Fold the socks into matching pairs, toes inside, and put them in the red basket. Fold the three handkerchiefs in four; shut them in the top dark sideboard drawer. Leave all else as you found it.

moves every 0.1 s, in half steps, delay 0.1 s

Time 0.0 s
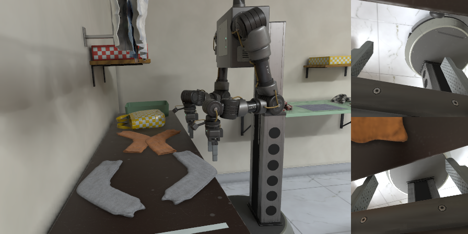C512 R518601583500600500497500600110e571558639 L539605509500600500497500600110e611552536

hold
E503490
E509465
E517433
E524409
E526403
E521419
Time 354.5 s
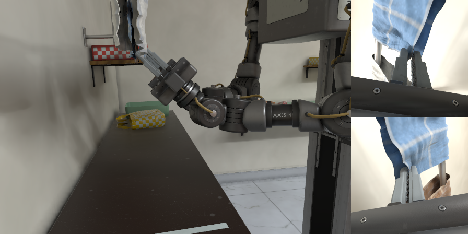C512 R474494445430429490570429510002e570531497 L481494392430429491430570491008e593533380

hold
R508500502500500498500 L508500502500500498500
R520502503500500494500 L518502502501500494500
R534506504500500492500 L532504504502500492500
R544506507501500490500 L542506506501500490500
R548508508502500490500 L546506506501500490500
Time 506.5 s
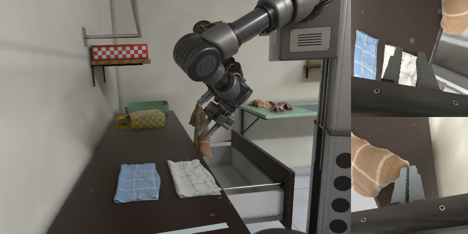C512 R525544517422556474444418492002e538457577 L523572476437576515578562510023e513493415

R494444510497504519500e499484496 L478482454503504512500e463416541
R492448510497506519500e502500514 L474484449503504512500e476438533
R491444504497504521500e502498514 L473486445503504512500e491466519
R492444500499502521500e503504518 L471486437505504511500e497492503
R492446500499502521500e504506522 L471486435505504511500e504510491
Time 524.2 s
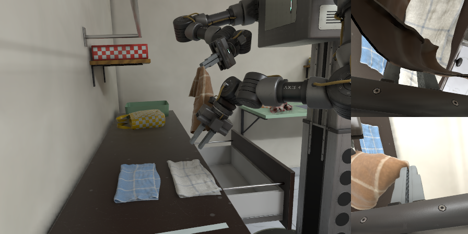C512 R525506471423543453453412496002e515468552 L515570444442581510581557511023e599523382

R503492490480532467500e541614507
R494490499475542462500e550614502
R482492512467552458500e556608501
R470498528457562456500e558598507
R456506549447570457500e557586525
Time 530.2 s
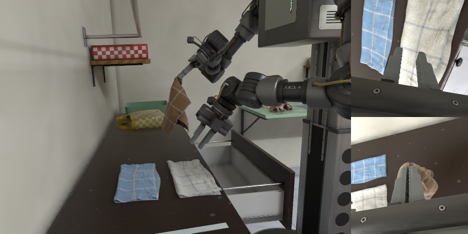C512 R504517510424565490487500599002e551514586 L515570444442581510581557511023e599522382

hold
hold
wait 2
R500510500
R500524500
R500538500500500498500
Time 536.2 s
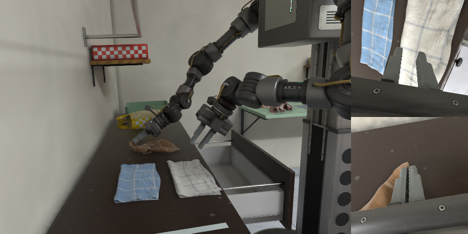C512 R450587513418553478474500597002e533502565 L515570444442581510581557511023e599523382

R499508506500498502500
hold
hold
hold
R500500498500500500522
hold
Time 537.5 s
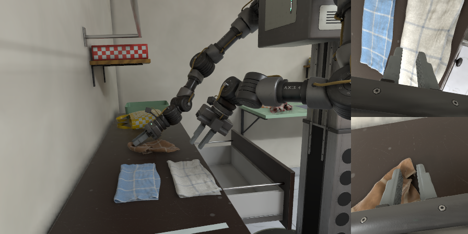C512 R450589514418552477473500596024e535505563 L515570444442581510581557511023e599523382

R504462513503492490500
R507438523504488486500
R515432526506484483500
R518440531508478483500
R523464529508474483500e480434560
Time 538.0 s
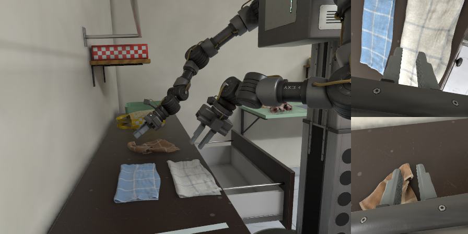C512 R452579518424560473466499594024e528493577 L515570444442581510581557511023e599522382

R528484530510472485500
R532490530510470487500
R540492531509468489500
R544492534509468489500
R548494532509468489500
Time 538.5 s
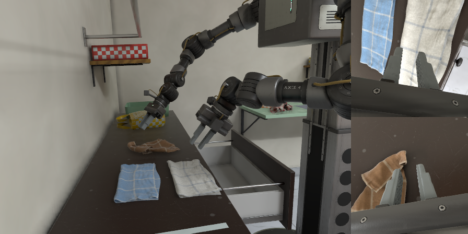C512 R459573525440570462444497583024e526480590 L515570443442581510581557511023e599522382

R552496533511468489500
R556496533511468489500
R562498536509468489500
R568498535509468489500
R574500538509468489500e521482545
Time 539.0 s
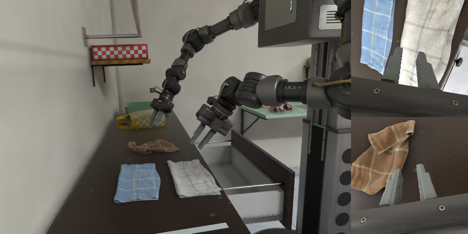C512 R474572534460579454422497562024e528470602 L515570444442581510581557511023e599522382

R576500536509468489500e524488545
R578502538509470489500
R567500531509474491500
R552500523507480495500
R529500512
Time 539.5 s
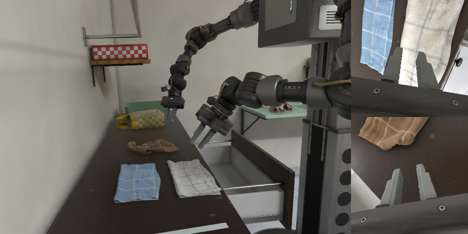C512 R492572543478586453409499541024e533466611 L515570444442581510581557511023e599523382

hold
R502500500500500498500
hold
hold
L494500517502498496512
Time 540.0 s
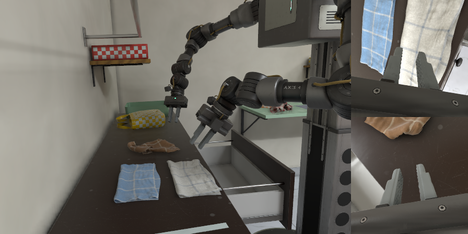C512 R495572544481586453408500538024e533466612 L515570444442581510581557511023e599523382

L485502538505496491500
L472504563508494485500
L464506578511492479500
L463506586513490477500
L465508588513490475500
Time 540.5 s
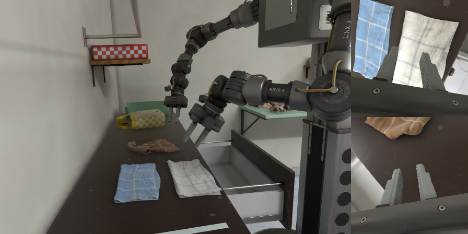C512 R495572544481586453408500538024e533466612 L509571456451586513587547518035e591529404

L467510583513492475500
L469510583513492475500
L472512581513490477500
L474514579513490477500
L474518575513490477500
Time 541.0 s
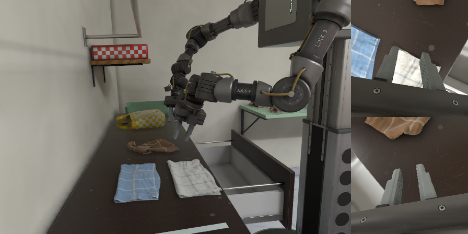C512 R495572544481586453408500538024e533466612 L501574477468593520592525530035e579526430

L474524575513490479500
L475538573512490481500
L477550568512490481500
L483548554510490485500
L487538539507492489500
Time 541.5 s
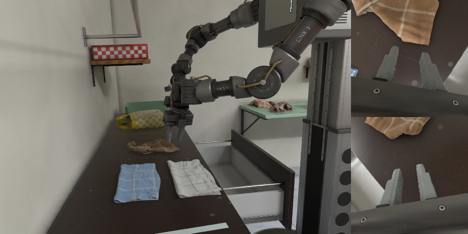C512 R495572544481586453408500538024e533466612 L495583495483594528592505539035e566517443

L493520521505496495500
hold
hold
hold
hold
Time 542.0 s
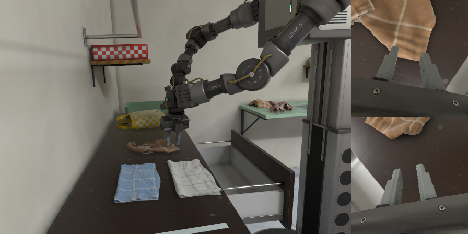C512 R495572544481586453408500538024e533466612 L494586500486594531591500541035e563514445

hold
L499516506500500500495
L500530512
L504536515
L504534515
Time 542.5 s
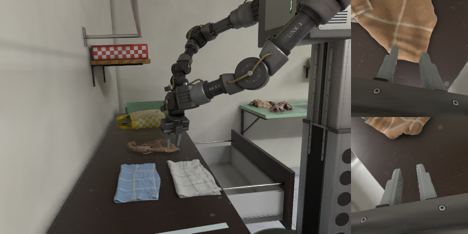C512 R495572544481586453408500538024e533466612 L494590501486594531591500541030e562512447

L501522510
hold
hold
hold
L502502500500500500497
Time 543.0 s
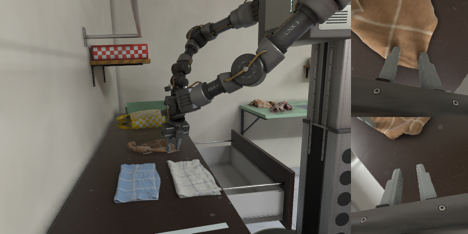C512 R495572544481586453408500538024e533466612 L494594503486594531591500541031e560511449

hold
hold
L500502498500500500497
hold
L500502498500500500497
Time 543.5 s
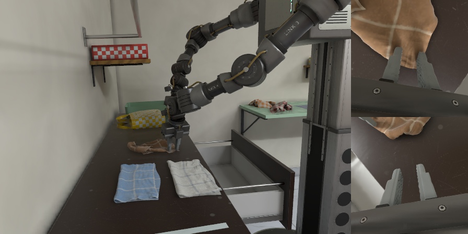C512 R495572544481586453408500538024e533466612 L495594503486594531591500541025e561511449

hold
L502502498500500500497
hold
L502502498500500500497
hold
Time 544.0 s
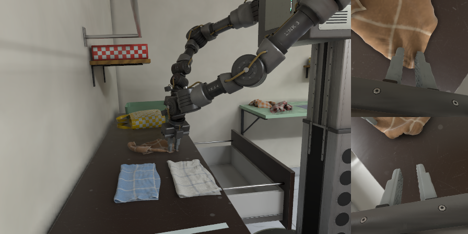C512 R495572544481586453408500538024e533466612 L495594503485594531591501541016e561511449

L500502500500500500497
hold
L500502498498500500497
hold
L500502498500500500497
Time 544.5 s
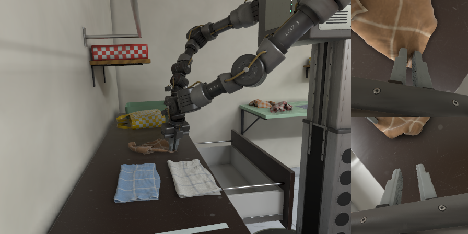C512 R495572544481586453408500538024e533466612 L495594503485594530591501541010e561511449

hold
L502502500500500500497
hold
hold
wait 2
L502502498500500498504
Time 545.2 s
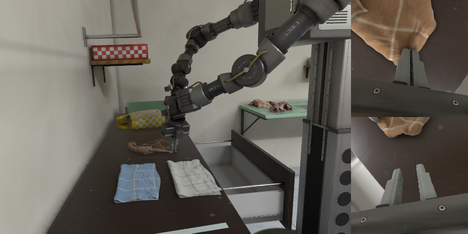C512 R495572544481586453408500538024e533466612 L495594503485594531591501541002e561511449

hold
hold
L500502500
hold
hold
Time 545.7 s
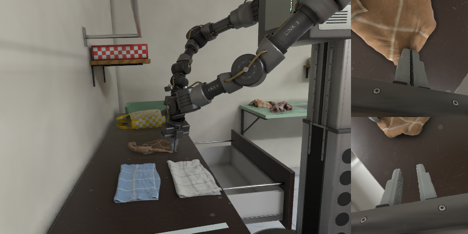C512 R495572544481586453408500538024e533466612 L495594503486594531591500541002e561511449

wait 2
Le493494495
Le481484492
Le473474493
L500502500500500500500e470470496
Le472470500
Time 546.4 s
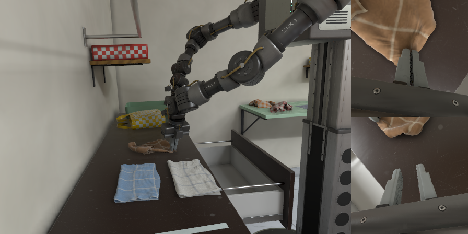C512 R495572544481586453408500538024e533466612 L495594503486594531591501541002e556507448

Le473470503
Le477470507
Le480470512
Le482472514
Le486474514
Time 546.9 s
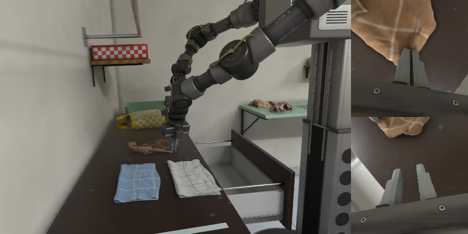C512 R495572544481586453408500538024e533466612 L495594503485594531591501541002e551501449

Le488478515
Le492482513
Le493484511
hold
Le493488505
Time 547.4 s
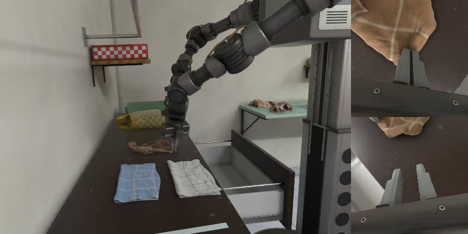C512 R495572544481586453408500538024e533466612 L494594503485594531591501541002e548496452

L502494498500500502500
L500476498498502504500
L498450498497504508500e474484432
L496424498497506512500
L497410496494508515500
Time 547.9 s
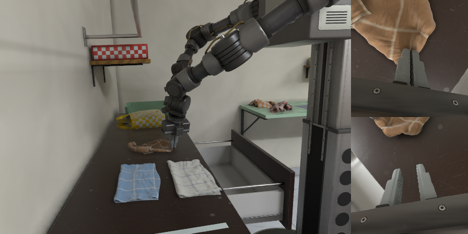C512 R494572544481586453408500538024e533466612 L494589502483594529591504540002e545494444

L496404498493508521500
L496404501491510525500
L496406503491510525500
L495402505491510525500
L498404504491510525500e476452481
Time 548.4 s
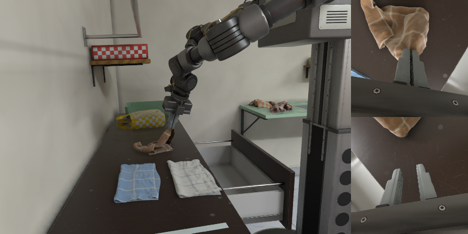C512 R495572544481586453408500538024e533466611 L493566502468591525592523533002e538486429

L498406502491510525500e477450487
L498406502491510525500e479450491
L500406500493508523500e483452494
L502406498495508522500e483446494
L507406495495508522500e482438496
